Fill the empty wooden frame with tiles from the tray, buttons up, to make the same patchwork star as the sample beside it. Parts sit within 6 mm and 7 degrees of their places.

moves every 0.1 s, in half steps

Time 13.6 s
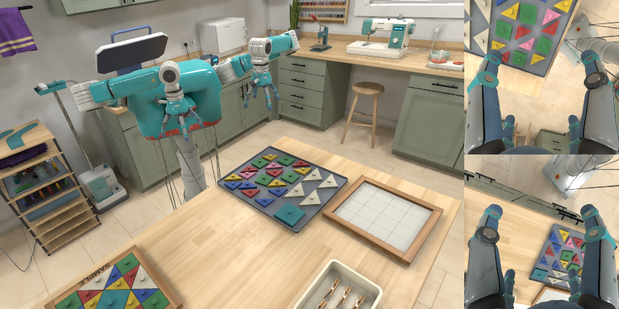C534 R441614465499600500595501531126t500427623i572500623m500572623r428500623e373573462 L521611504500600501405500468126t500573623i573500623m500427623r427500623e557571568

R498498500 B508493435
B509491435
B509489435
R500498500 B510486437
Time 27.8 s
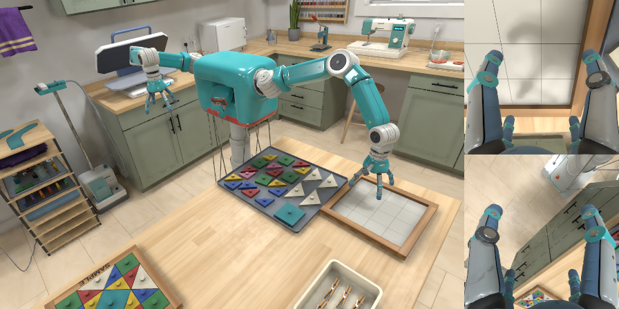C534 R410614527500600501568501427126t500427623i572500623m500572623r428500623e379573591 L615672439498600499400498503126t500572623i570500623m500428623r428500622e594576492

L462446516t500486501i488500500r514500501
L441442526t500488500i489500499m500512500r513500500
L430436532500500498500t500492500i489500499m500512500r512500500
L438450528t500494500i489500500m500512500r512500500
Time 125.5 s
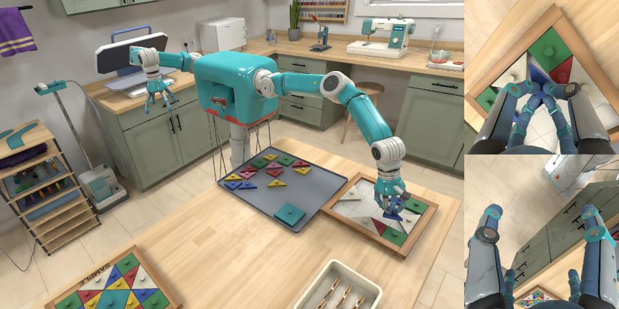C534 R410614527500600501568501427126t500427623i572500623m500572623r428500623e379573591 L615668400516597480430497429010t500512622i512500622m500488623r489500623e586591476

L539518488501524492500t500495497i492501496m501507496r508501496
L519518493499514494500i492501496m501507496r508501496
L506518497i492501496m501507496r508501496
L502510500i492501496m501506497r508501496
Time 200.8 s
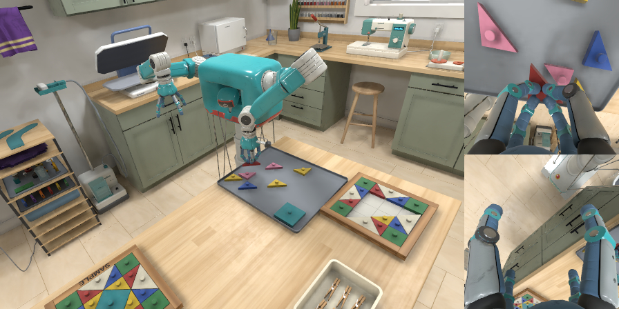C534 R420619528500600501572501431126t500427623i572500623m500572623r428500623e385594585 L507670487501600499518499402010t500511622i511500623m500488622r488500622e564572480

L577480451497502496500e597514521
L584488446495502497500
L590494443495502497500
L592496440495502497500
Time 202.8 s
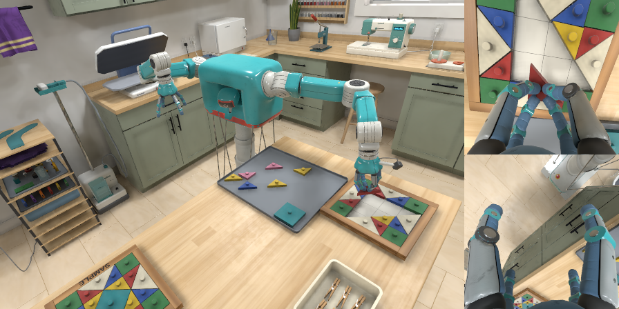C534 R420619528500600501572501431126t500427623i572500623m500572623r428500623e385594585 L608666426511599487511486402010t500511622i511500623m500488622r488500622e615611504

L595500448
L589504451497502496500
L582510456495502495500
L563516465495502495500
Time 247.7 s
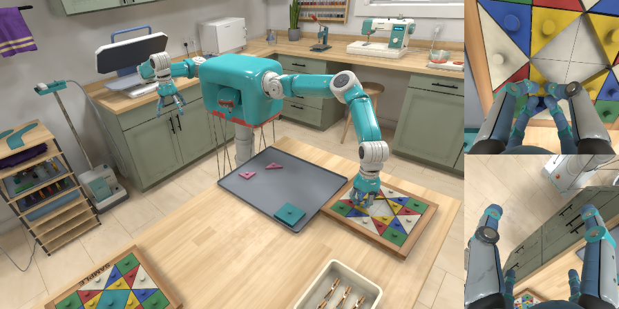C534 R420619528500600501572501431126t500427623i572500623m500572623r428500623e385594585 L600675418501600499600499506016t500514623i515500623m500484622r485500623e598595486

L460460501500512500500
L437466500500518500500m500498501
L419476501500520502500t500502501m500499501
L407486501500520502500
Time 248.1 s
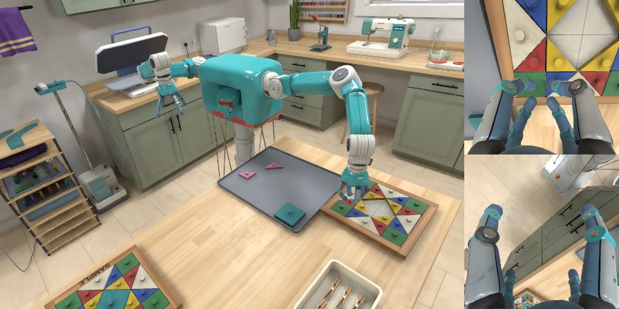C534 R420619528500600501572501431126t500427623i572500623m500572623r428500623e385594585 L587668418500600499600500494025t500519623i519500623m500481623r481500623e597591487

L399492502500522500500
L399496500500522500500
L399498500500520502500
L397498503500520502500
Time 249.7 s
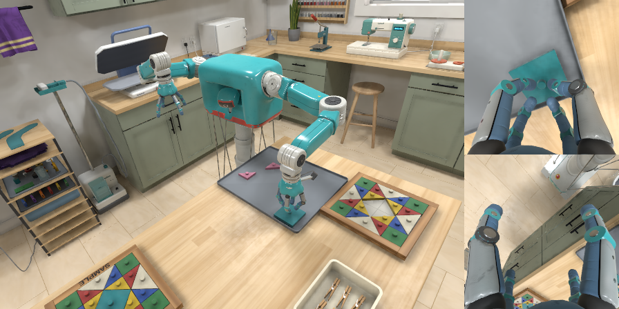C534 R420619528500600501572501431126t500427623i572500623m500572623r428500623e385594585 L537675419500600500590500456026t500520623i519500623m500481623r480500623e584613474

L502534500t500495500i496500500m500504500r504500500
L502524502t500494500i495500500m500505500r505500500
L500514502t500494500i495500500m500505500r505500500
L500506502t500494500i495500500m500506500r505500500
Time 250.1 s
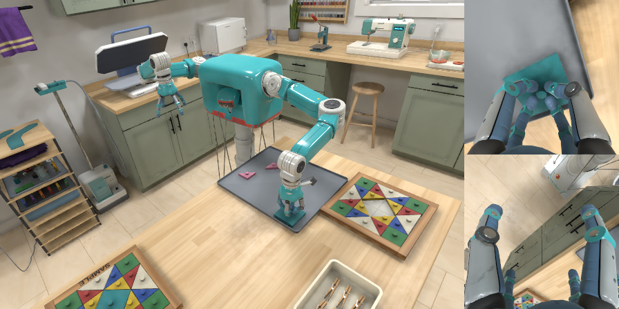C534 R420619528500600501572501431126t500427623i572500623m500572623r428500623e385594585 L537680419500600500590500456016t500514624i515500623m500485623r485500623e583616474

L500502502i495500500m500505500r505500500
Lt500496498i494500498m500506498r506500498
L502498500t500493496i491500495m500510495r510500495
L502488500t500492495i490500494m500512493r512500493
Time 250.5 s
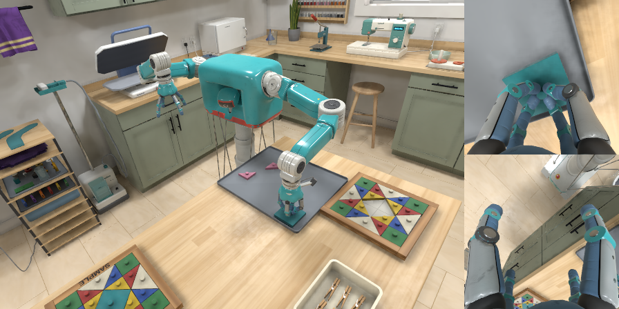C534 R420619528500600501572501431126t500427623i572500623m500572623r428500623e385594585 L537681419500600500590500456010t500511623i511500622m500488623r487500623e583616474

L502474502
L500458502t500492495m500512493
L504450501i491500495r512500494
L522454500500494500500
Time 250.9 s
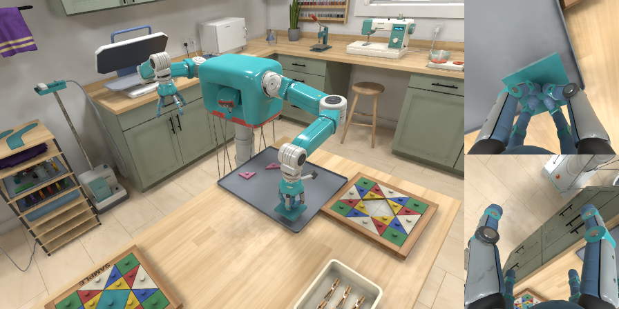C534 R420619528500600501572501431126t500427623i572500623m500572623r428500623e385594585 L538672419500600500590500456009t500511622i511500622m500488623r488500623e584612474

L547460500500484502500
L571470501500478502500
L589478500500476500500
L601486500500474500500
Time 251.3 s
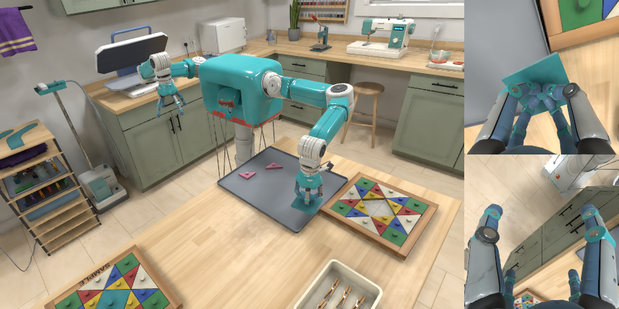C534 R420619528500600501572501431126t500427623i572500623m500572623r428500623e385594585 L554667419499600500596501472009t500511622i511500622m500488623r488500623e591604479

L608490501500474500500
L609494500500474498500
L608496501500474498500
L608496501502474500500
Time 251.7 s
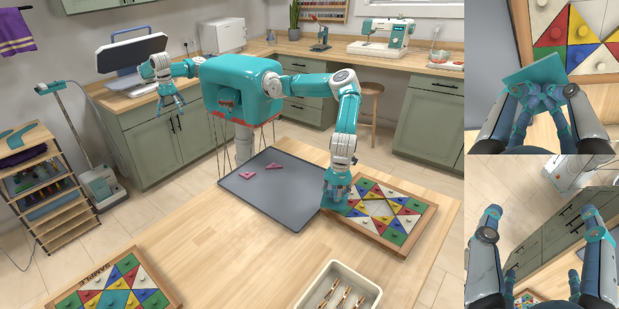C534 R420619528500600501572501431126t500427623i572500623m500572623r428500623e385594585 L578666419500600500600500492009t500511622i511500622m500488623r488500623e596593485

L608496501502474500500
L608496501500474498500
L608498501500474498500
L599504500500474500500
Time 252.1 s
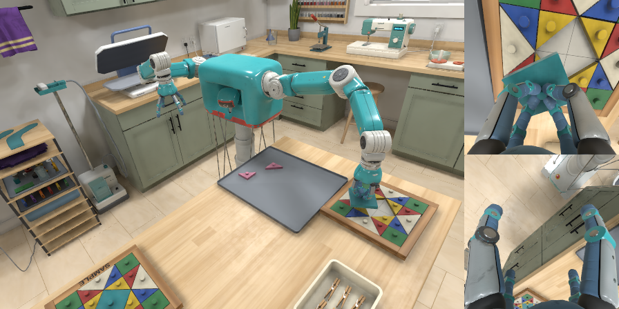C534 R420619528500600501572501431126t500427623i572500623m500572623r428500623e385594585 L601666418500600500599500512009t500511622i511500622m500488623r488500623e597591487

L587512502500474500500
L569516503500478498500
L547518500500482498500
L525522502t500493497r513500493
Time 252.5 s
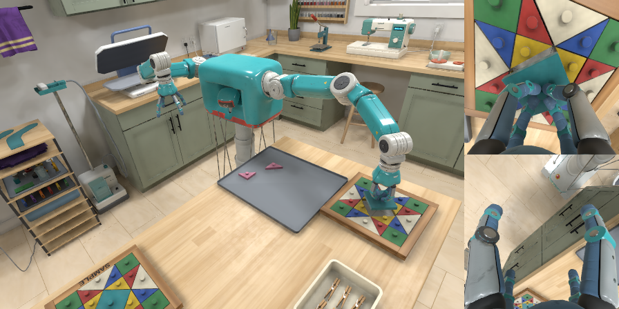C534 R420619528500600501572501431126t500427623i572500623m500572623r428500623e385594585 L614670418500600500596500527009t500511622i511500622m500488623r488500623e599597486

L508522501500496500500
L500512500
hold
hold
hold
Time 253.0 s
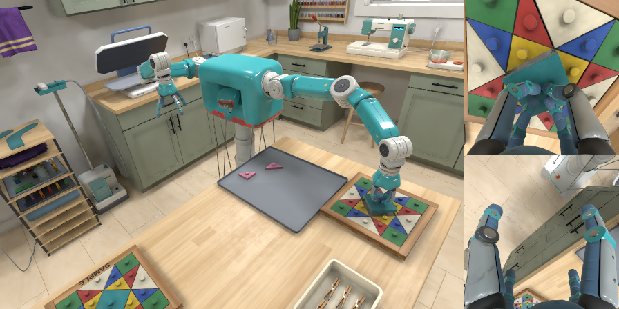C534 R420619528500600501572501431126t500427623i572500623m500572623r428500623e385594585 L615673418500600500596500528009t500511623i511500622m500488623r488500623e599600486

hold
L500502502
L500506502498500500500
L498508502496498501500
L498508502
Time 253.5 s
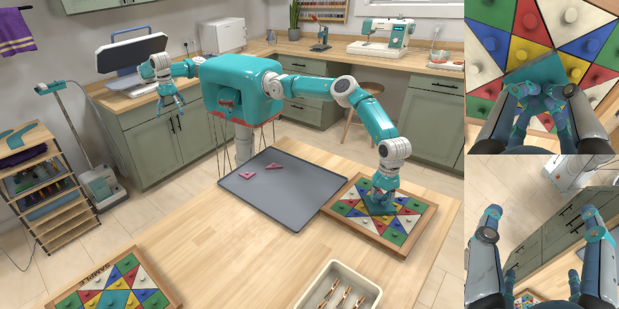C534 R420619528500600501572501431126t500427623i572500623m500572623r428500623e385594585 L614674418500600499596501529009t500511623i511500622m500488623r488500623e599599486

L500508502
L500508500i492501496m499512493
L500506500
L500506502
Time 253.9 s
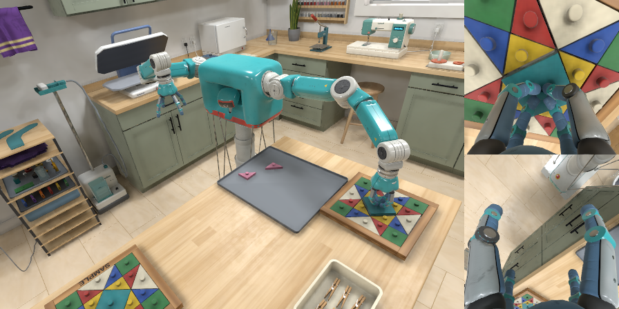C534 R420619528500600501572501431126t500427623i572500623m500572623r428500623e385594585 L614677418500600498596501529009t500511623i511500622m500488622r488500623e599601486

L502508502
L502508502
L500506500
L500506502
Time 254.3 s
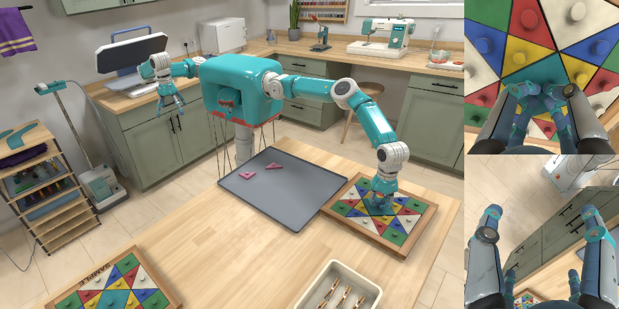C534 R420619528500600501572501431126t500427623i572500623m500572623r428500623e385594585 L614679418500600499596501529009t500511623i511500622m500488622r488500623e599602486

L500504502
L500498502
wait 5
Lt500493496i493501497m499511494r513501493
L502496500t500497498i496500498m500506497r506500497
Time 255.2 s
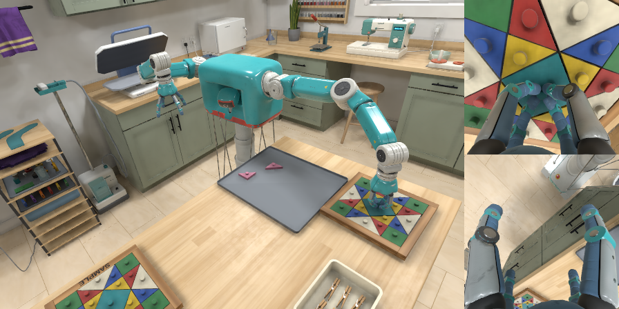C534 R420619528500600501572501431126t500427623i572500623m500572623r428500623e385594585 L614679418500600499596501529009t500511623i511500622m500488622r488500623e599602486

Lt500501500i500500499m500499500r499500500
L500492500t500502500i502500500m500498500r498500500
L500488502t500503500i503500500m500497500r497500500
L500478502t500504500i504500500m500497500r497500500
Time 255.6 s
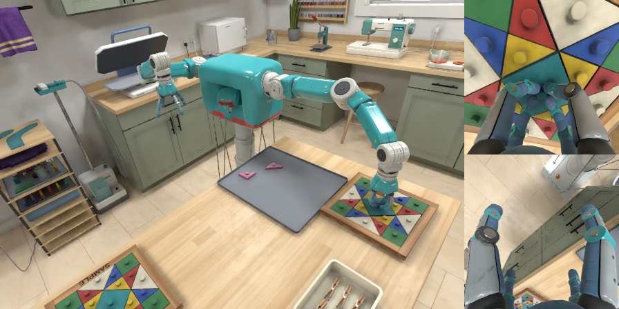C534 R420619528500600501572501431126t500427623i572500623m500572623r428500623e385594585 L614678418500600498596501529014t500513623i513500622m500486623r485500623e599602486

L500468502t500502500i502500500m500498500r499500500
L494458511t500510500i510500500m500490500r490500500
L483450523t500517500i518500501m500482500r483500500
L474442539t500524500i526500501m500475500r475500500
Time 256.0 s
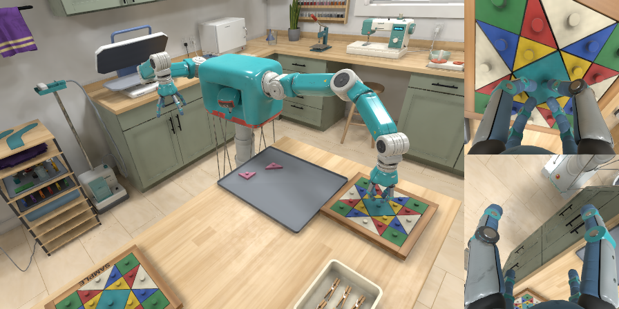C534 R421619528500600501572501431126t500427623i572500623m500572623r428500623e385594585 L612670420500600498596501529032t500523623i521500622m500478623r478500623e599592488

L464440551t500519500m500481500r481500500
L457444560m500488500r488500500
L452448567502500500500
L449450571i502500500e463414545
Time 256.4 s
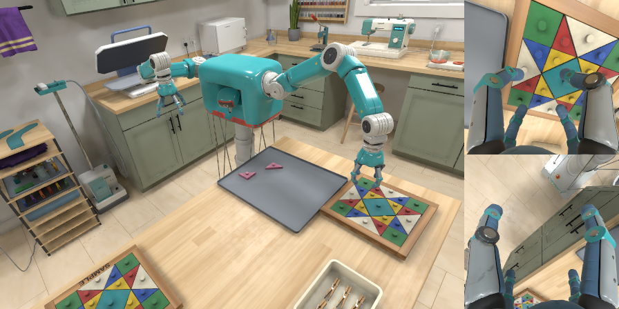C534 R420619528500600502572501431126t500427623i572500623m500572623r428500623e385594585 L603658433500600499596500529069t500542623i541500623m500459623r459500623e589568494

L449452571
L448454569
L448456569e473442555
L451466563502500502500e497460559
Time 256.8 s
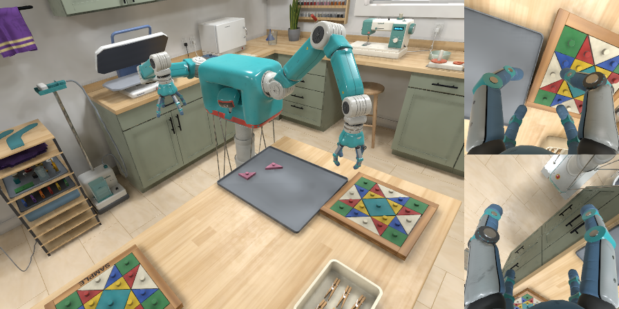C534 R420619528500600502572501431126t500427623i572500623m500572623r428500623e385594585 L591648448501600499596500529070t500542623i541500623m500459623r459500623e582552506

L456474556e539488565
L465482546e565512562
L470490539e563524551
L478494528e544522531
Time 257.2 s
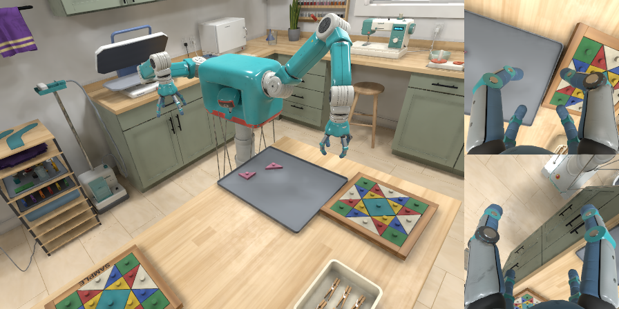C534 R421619528500600501572501431126t500427623i572500623m500572623r428500623e385594585 L583644459501600500596500529070t500542623i541500623m500459623r459500623e593552520

hold
L498498500
hold
hold
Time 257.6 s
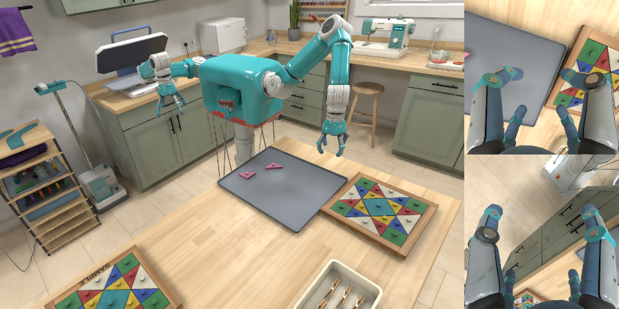C534 R420619528500600501572501431126t500427623i572500623m500572623r428500623e385594585 L582644460501600500596499529070t500542623i541500623m500459623r459500623e595554521

hold
hold
hold
hold
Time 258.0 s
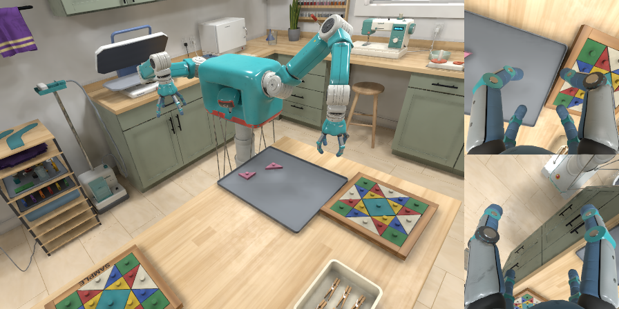C534 R420619528500600501572501431126t500427623i572500623m500572623r428500623e385594585 L582644460501600500596499529070t500542623i541500623m500459623r459500623e595554521

hold
hold
hold
hold
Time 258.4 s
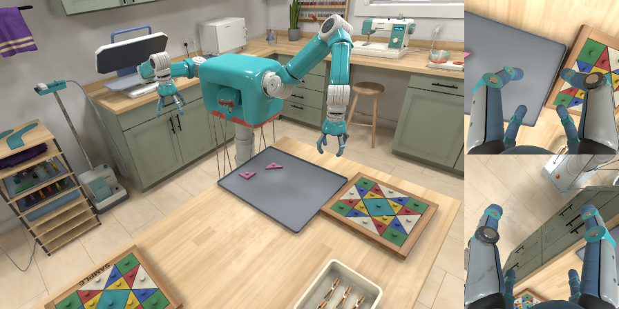C534 R420619528500600501572501431126t500427623i572500623m500572623r428500623e385594585 L582644460501600500596499529070t500542623i541500623m500459623r459500623e595554521

done
